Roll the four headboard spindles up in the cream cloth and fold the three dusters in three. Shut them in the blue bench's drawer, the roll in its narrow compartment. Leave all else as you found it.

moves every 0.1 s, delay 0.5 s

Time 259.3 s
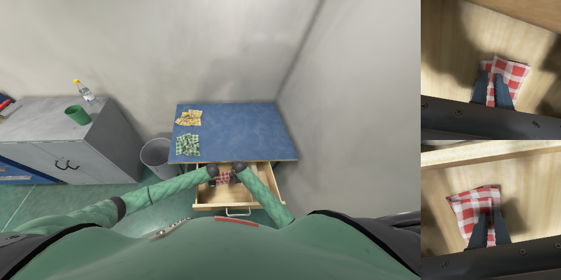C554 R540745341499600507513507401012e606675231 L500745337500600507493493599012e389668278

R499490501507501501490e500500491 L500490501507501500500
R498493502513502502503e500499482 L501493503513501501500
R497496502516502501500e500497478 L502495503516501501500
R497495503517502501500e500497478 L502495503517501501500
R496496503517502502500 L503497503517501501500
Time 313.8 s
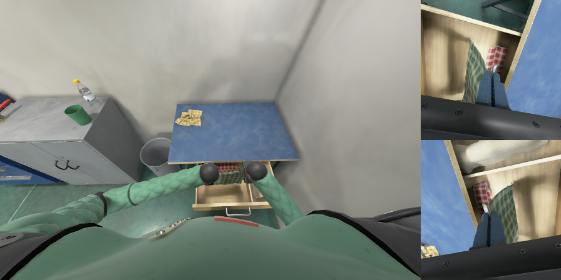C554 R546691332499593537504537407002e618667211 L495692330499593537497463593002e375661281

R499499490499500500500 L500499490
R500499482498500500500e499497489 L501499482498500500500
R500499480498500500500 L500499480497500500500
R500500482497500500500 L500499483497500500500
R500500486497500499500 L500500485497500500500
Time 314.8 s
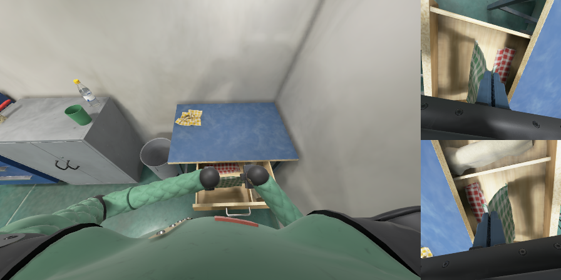C554 R546692324498594533504533406002e618665206 L496692322499594533497467594002e376662278

R499505503 L499505503
R499505505 L499506505
R499504507 L499504507
R499503510 L499503509
R499502512 L499502512
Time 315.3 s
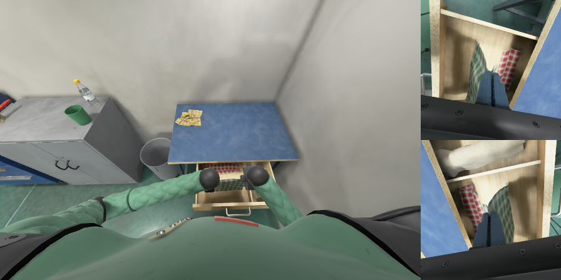C554 R546693322499596529504529404002e619665206 L496693320499596529496471596002e376663276

R499502514 L499502514
R499502515e492507513 L499502515
R499502515 L499502515
R498505514 L498504515
R498507514499501500500 L498507514499500500500e501497510
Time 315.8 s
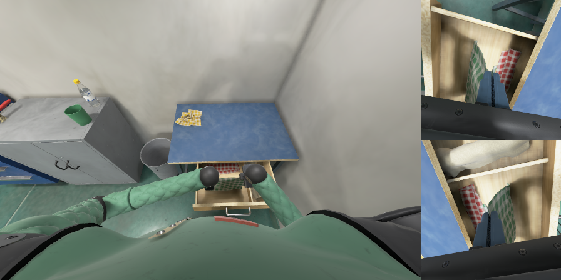C554 R546696326499596529504529404002e618666208 L495696324499596529497471596002e376662277

R498509516 L499510515
R499511515499500500500 L499511515499500500500
R499507509 L499507509
hold
hold
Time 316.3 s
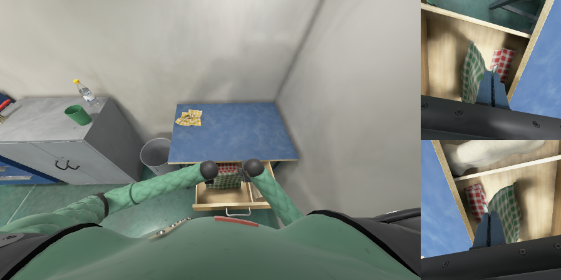C554 R545699334499596529504529404002e615669214 L495698332499596529497471596002e376661280

hold
L499499499
R500499500
hold
hold
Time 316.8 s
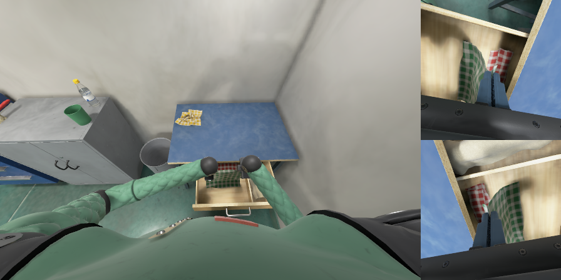C554 R545702339499596527504527404002e613671219 L495702337499596527497472596002e377660282

hold
hold
hold
R499499500 L499494503
R499500501 L499490507
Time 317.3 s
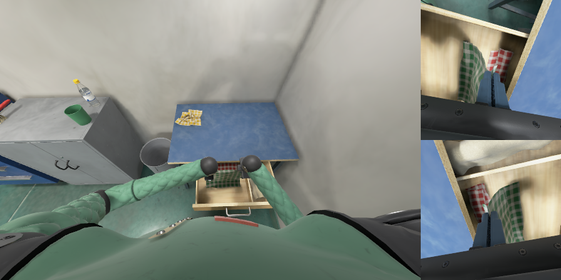C554 R545702339499596528504528404002e613671220 L495702337499596528497472596002e377660283

R500500502 L499488509
R500500502 L499489508
L499492505
hold
hold
hold
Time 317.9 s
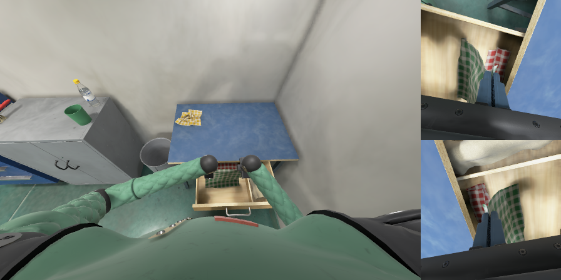C554 R545702339499596528504528404002e613671220 L495700339499596528497472596002e377660284

hold
hold
hold
hold
hold
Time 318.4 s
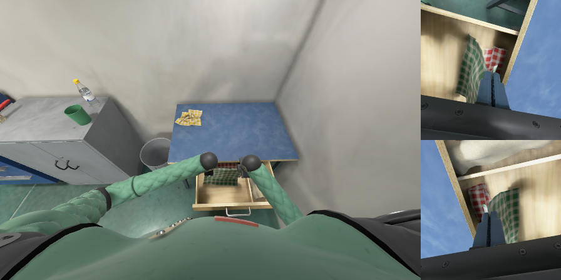C554 R545703340499596528504528404002e613671220 L495698341499596528497472596002e377659286

R500486495 L500493493
R500474492 L500487487
R500474490e500500501 L500486484
R500481489 L500489484
R500490486 L500494483
R500495484 L501498482499500500500
R500499482 L501499480
R500499480499500500500 L501499478
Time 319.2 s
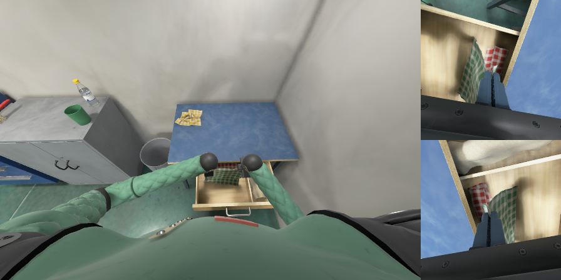C554 R545698338499596528504528404002e614671220 L495695338499596528497472596002e377659285

R500499478 L500499477
R500499478 L500499477
R500499478e502494482 L501499478
R501499479e502494483 L501499479499500500500
R501499482e502495487 L500499482
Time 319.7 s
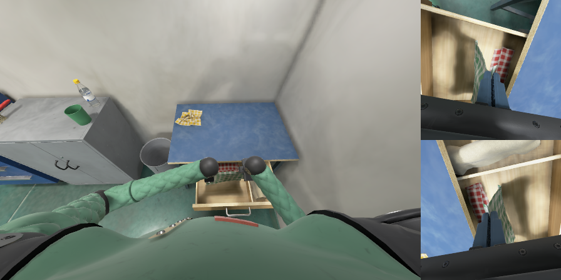C554 R546693331499596528504528404002e616669215 L495693330499596527497473596002e376661282

R500499485e503496490 L500500485
R500499488499500500500e501497494 L500499489
R500499492 L500499492
R500501496 L499501497
R499504500 L499504501
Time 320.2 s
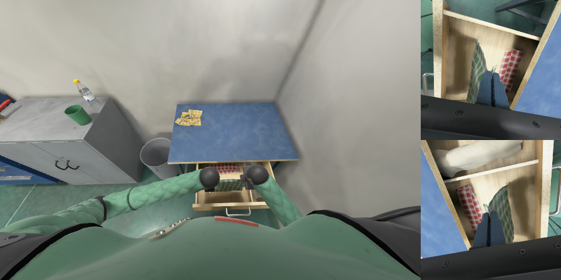C554 R546693320499596527504527404002e618665206 L496693318499596526497474596002e376663277

R499506503 L499506503
R499506505 L499506504
R499504506 L499504506
R499502507 L499502508
R499501509501500500500 L499501509
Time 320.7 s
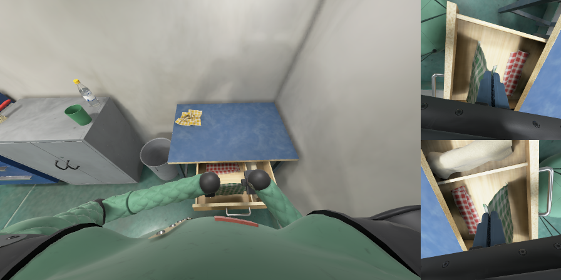C554 R546693316499597526504526403002e619663201 L496693314499597526497474597002e376663275

R499500512 L499500511
R499500513 L499500513
R499500514 L499500515501500500500
R498500515501500500500 L499500515
R498500516e492507514 L499500515
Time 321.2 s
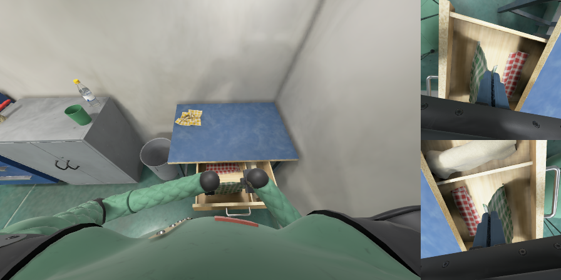C554 R546696319499597526504526403002e619664204 L496696317499597526497474597002e375663275

R499500515 L498500515
R499501515 L498501515501500499500
R499503515 L499503515
R498504515 L499504515
R499505514 L499505515
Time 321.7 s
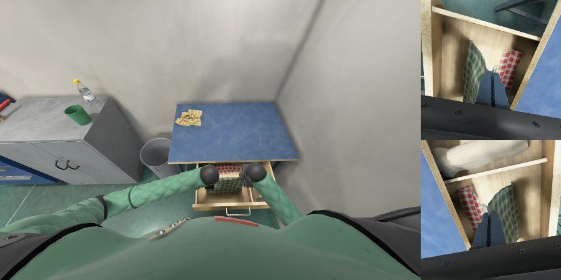C554 R546697326499596527504527404002e617667210 L495697324499596527497473596002e376662278

R499506514 L498506514
R499503508501500500500 L499504508
R499500502
hold
hold
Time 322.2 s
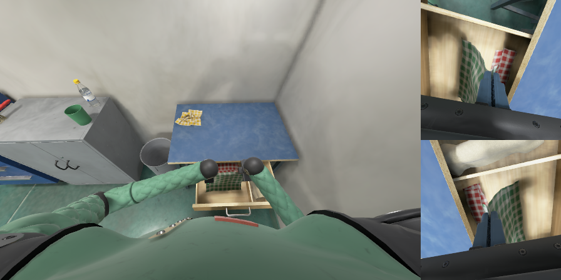C554 R545699335499596527504527404002e615670217 L495699333499596527496473596002e376661281

hold
R500499499
hold
hold
hold
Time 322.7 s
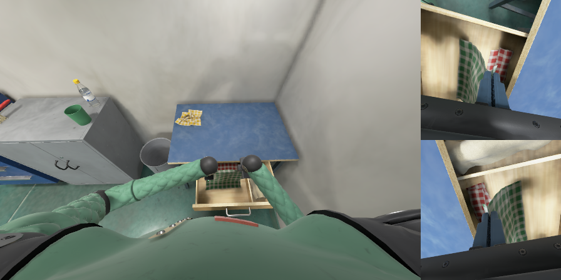C554 R545701338499596528504528404002e614671220 L495701336500596527496473596002e377661282

R499502503 L499502503
R499505508 L499505507
R499506510499500500500 L499507509499500500500
R499507510e492505511 L498507510
R499508508499500500500 L499508509
R499508507 L499508508
R499508507 L499508507499500500500
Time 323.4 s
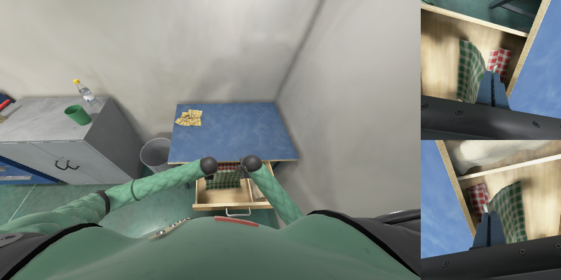C554 R545701339499596528504528404002e614671220 L495701337500596527496473596002e377660283

R499509508500500499500 L499509508
R499509508499500499500 L499510507
R499510507499500500500 L499511507
R499511506 L499511507499500500500
R500511505 L499510506
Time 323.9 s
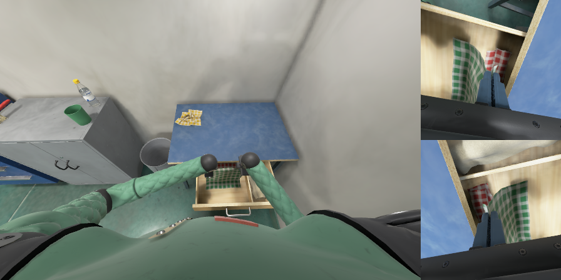C554 R545706344499597526504526403002e611672224 L495706342499597526496474596002e378660284

R500506503500500500500 L500506503
hold
hold
hold
L499499499
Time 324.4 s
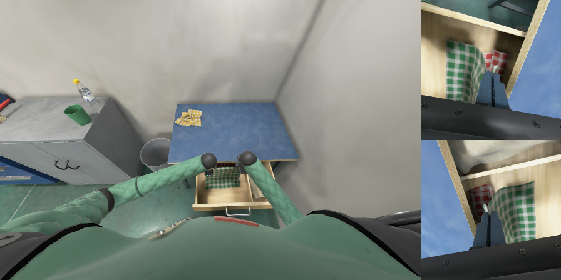C554 R545712348499597525504525403002e610673227 L495712347499597524497476597002e379661285

R499499500
hold
hold
hold
R500503492499500500500 L500503493499500500500
R500507486498500500500 L500507487498500500500
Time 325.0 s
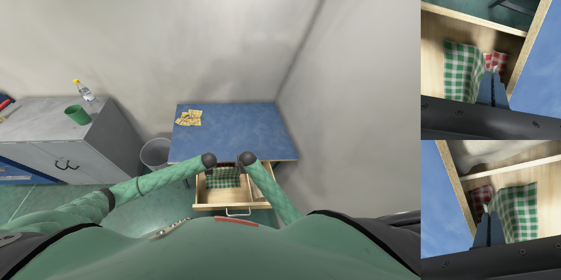C554 R545714349499597525504525403002e610673228 L495714348499597524497476597002e379661285

R500510484498500500500e498500491 L500510484498500500500
R500511484497500500500e497500491 L500512484498500500500
R500513485 L500513484497500500500
R501512486498500499500 L500512486
R501512487498500499500 L500511487498500499500
R500510488498500500500 L500510487498500499500
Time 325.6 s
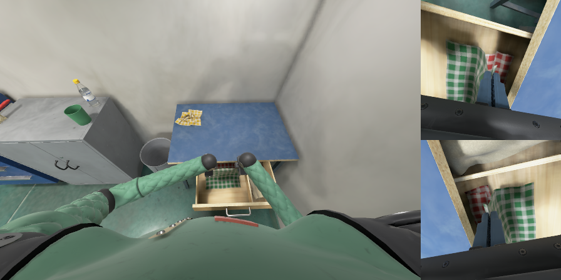C554 R545716347499597523504523403002e610673226 L495716345499597523497477597002e379661283

R500509488498500500500 L500509487498500500500e500501498
R500509488498500500500 L500509488
R500509488 L500509489498500500500
R500509488498500500500 L500510488
R500510488497500500500 L500510487498500500500
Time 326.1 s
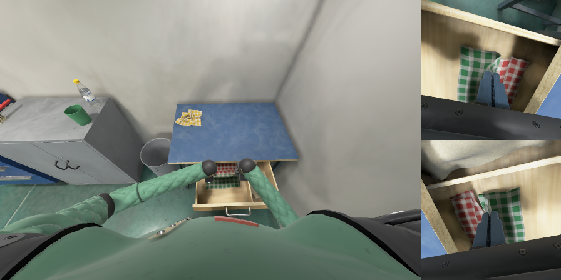C554 R545723340500598519504519402002e610672221 L495723338499598519497481598002e379663279

R500510488497500500500 L500511486497500500500
R500511487497500500500 L501512486496500499500
R501511487497500499500 L501511487497500499500
R500507491e496501497 L500506492498500500500
R500502496499500500500 L499501496
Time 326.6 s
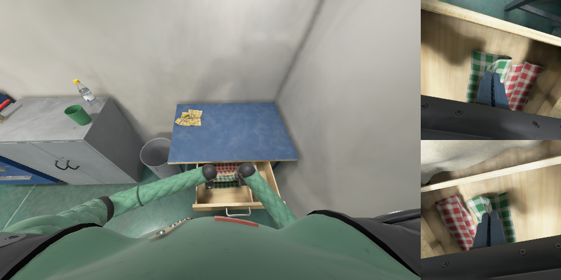C554 R545728334499599516504516401002e611672217 L495729332499599515496484599002e379664277

hold
hold
L500499499
hold
hold
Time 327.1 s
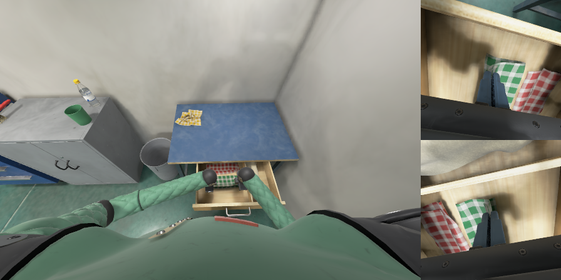C554 R546734328500599511504511401002e610671214 L495734326500599511496489599002e380666274

hold
R499503499499500500500 L499503499499500500500
R499507500498500500500 L499507500498500500500
R500508501498500500500 L500508501498500500500
R500508501498500500500 L500508501498500500500
R499507503498500500500 L499508503497500499500
R499507505497500499500 L499507505
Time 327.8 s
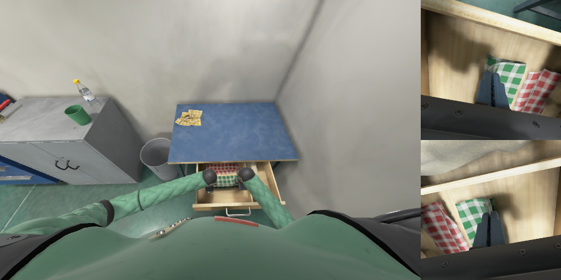C554 R546734328500599510504510401002e610671214 L495734326500599510496490599002e380666274

R499507506497500499500 L499507507498499500500
R499506507498500500500 L499506507498500500500
R499505507498500500500 L499505507498500500500
R499503507498500500500 L499504506498500500500
R499503506498500500500 L499503506498500500500
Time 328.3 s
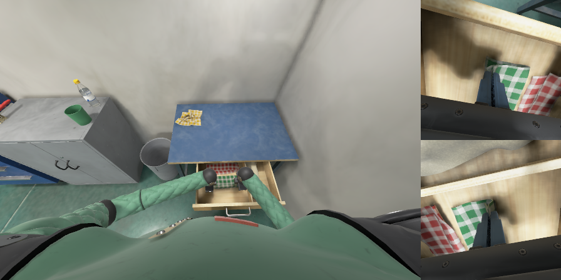C554 R546739329499600507504507400002e609672217 L495739326500600506496494600002e381666274

R499504505498500500500 L499502505498500500500
L500501503
R500503500
hold
hold
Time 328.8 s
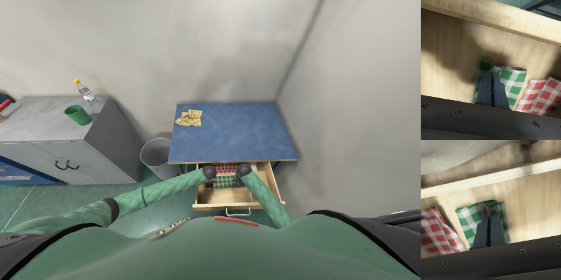C554 R545742333500600503504503400002e607674222 L495743330500600502496498600002e383666276

hold
R500493501506500500500 L499493501506500500500
R500488503513500501500e504497483 L499488502512500500500
R499487503516500501500 L500487502515500500500
R499489502516500501500 L499489503516500501500
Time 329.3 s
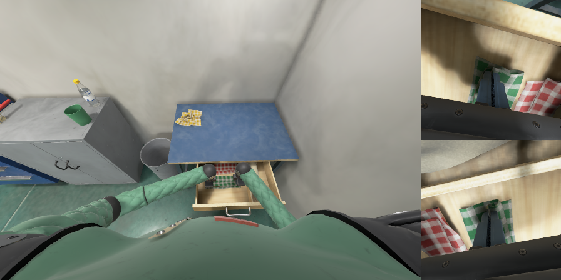C554 R545743335500600501504501400002e606675225 L495744332500600500496500600002e384666277

R499492503516500500500 L499492504516500501500
R499495502515500501500 L500496503515500501500
R500500500510500501500 L500500501510500500500
R500503497504500500500 L500503497504500500500
R500506495 L500506495
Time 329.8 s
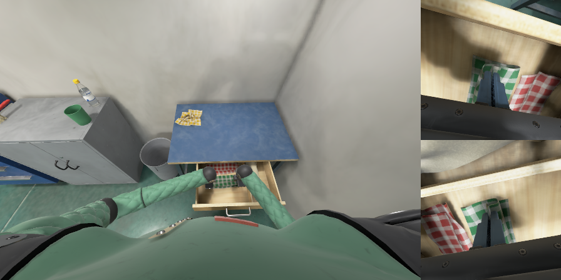C554 R545740336499599515504515401002e608673218 L495740333500599514496486599002e381666275

R500507494 L500507494
R500507493497500500500 L499507493497500500500
R500505493495500500500 L500505493495500500500
R500504493493500499500 L500504494493500500500
R500503493493500499500 L500503494493500499500
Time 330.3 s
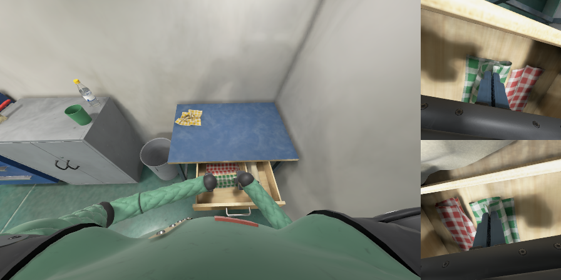C554 R545739337498594534504534406002e610671211 L495739334499594534496466594002e380666272

hold
hold
L500499499500500500500
R500498499500500500500
R500498499 L499498499
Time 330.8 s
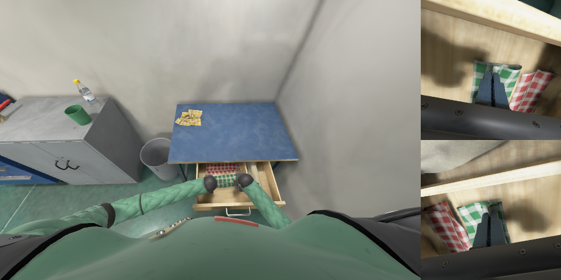C554 R545743334499596528504528404002e609671211 L495743331499596528496472596002e381667271

R500494498 L499494497
R500490496 L500490495
R500488495 L500489494
R500490495 L499489493
R500490494e498500497 L500490493
R500491494 L500491493
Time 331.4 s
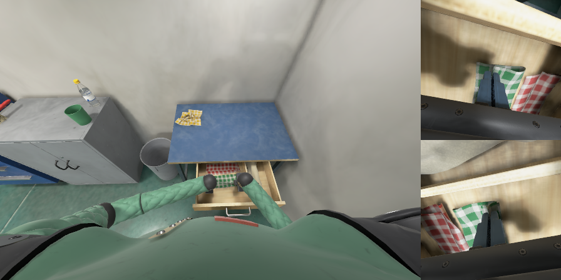C554 R545743332499597524504524403002e609671212 L495743330500597524496476597002e381667271

R500492494 L500492492
R500492494 L499493491e498498501
R500493493 L500494491
R500495493 L500494492
R500497495 L500496494
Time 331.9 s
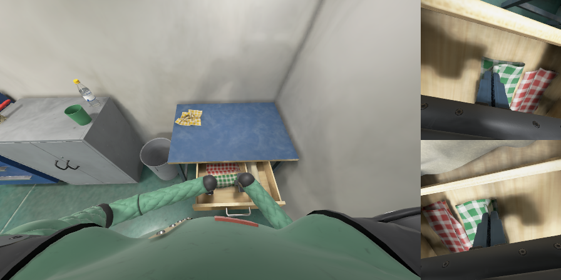C554 R545738330499597524504524403002e611670210 L495738327500597524496476597002e379667270

hold
R499498499
hold
hold
hold
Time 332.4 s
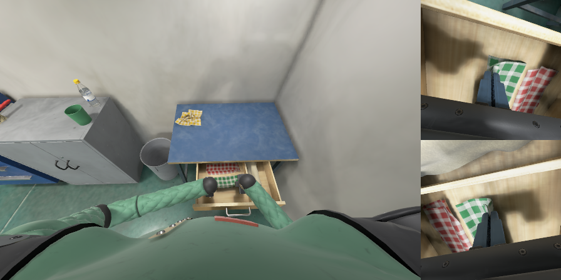C554 R546735327499597524504524403002e612669207 L496735323500597524496476597002e378666269

R500503500502500500500 L499503499502500500500
R500507500504500500500 L499507499504500500500
R499508500505500500500 L500508499505500500500
R499508501505500500500 L500507500505500500500
R500506503505500500500 L499506503505500501500
R500505505505500500500 L499506506505500501500
R499504507505500501500 L499504508505500500500
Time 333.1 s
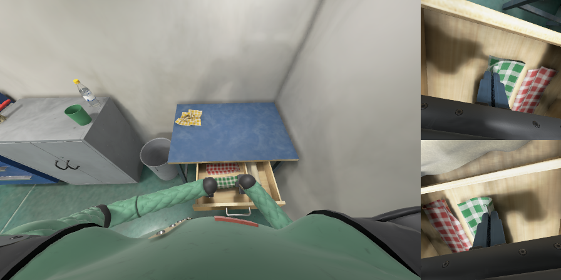C554 R546735327499597525504525403002e612669206 L495735323499597525496475597002e378666269

R499503509504500501500 L499502509505500500500
R499501511502500500500 L499501511502500500500
R499500511500500499500 L499501511499500500500
R499500510498500500500 L499500510498500500500
R499500508497500500500 L499500508497500499500
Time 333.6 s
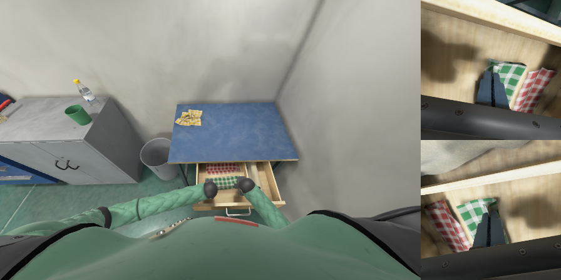C554 R546740329499594534504534406002e611668204 L495740324499594533496467594002e379667267

R500501504493500500500 L500501504494500499500
R500502499490500499500e494506518 L500502499490500500500
R500503497487500499500 L500503497487500500500
R499504497488500499500 L500504497487500499500
R499502498492500500500 L500502497492500499500
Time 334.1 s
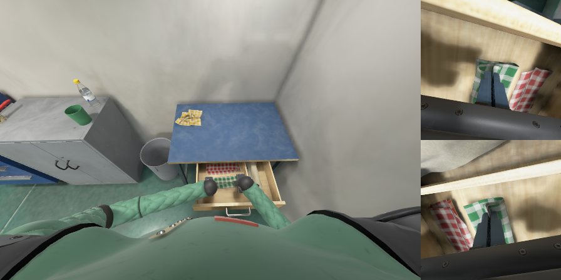C554 R545741334499594535504535407002e610670208 L495741330498594535496465594002e379667270

L499500498
hold
hold
R500499499
hold
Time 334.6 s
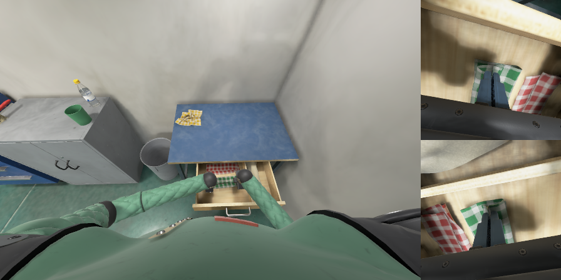C554 R545743335499598519504519402002e608672216 L495743330499598518496482598002e381667273

R500500500498500499500 L500501500497500500500
R500502500493500499500 L500502501493500500500
R499503500490500500500 L499503501491500500500
R500503500489500500500 L499502500490500499500
R500501500492500499510 L499501499492500499510
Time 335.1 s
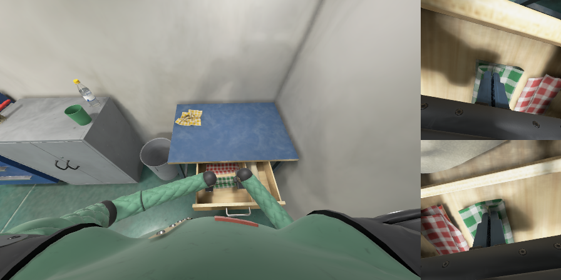C554 R545743334499599516504516401002e608673217 L495743330500599516496484599002e381667273

R500500499496500499505 L499501499496500500505
R500500500499500500507 L499501500499500500507
hold
R500500501500500500506 L499500502500500500510
R500500502 L500500503
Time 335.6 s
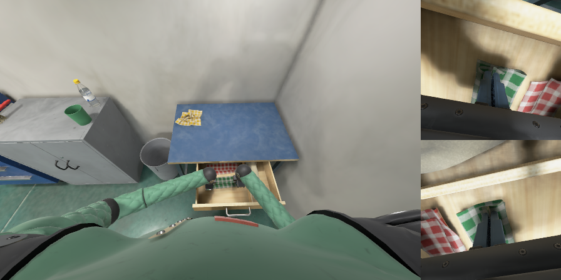C554 R545745335500600504504504400002e606674223 L495745330500600504496496600002e383667276

R500500503500500500505 L500501504500500500515
R500500504 L500500503
R500500504500500500505 L499500503500500500505
R500500503 L499500503
R499500503501500499505 L499500503500500500505
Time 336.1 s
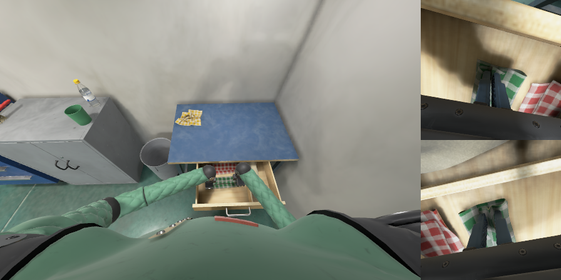C554 R545745335500600500504500400014e606675226 L495745331500600500496500600005e384666277

R499500503 L500500503
R500500502500500500506 L500500503501500500506
hold
R501500501
R500500500 L499500500
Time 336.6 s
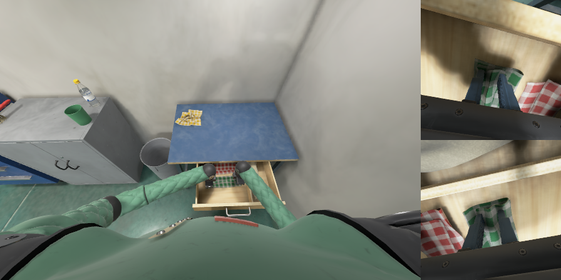C554 R545745337500600499504499400024e605675228 L495745333500600499496501600024e384666278

R500498500 L499498500
R500495499 L499496500
R501491499e498501500 L500492499
R500487499 L500486499
R499483499503500500500 L499482499502500500500
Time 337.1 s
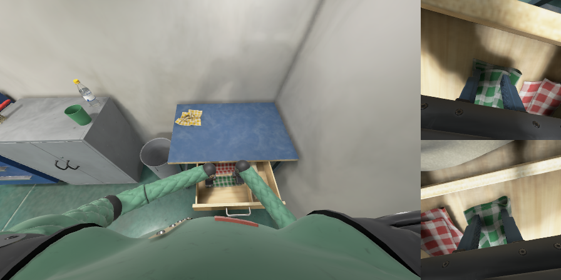C554 R545745339500600500504500400034e605675229 L495745334500600500496500600035e385666279

R500479498506500500500 L499479499506500500500
R500474496508500500500 L500475496508500500500
R500469494510500500500 L500469494509500501500e490495501
R500465492510500501503 L500465492510500501503
R500460490509500501500e509493482 L501461490510500500500
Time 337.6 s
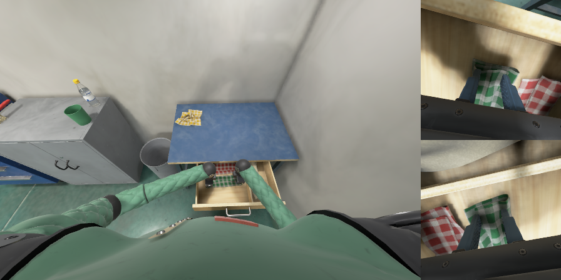C554 R545742338500600500504500400035e605675228 L495742334500600500496500600035e384666279

R500466492507500500500 L500467491507500500500
R499484495504500500500 L499484496
R499496499 L499495499
hold
hold
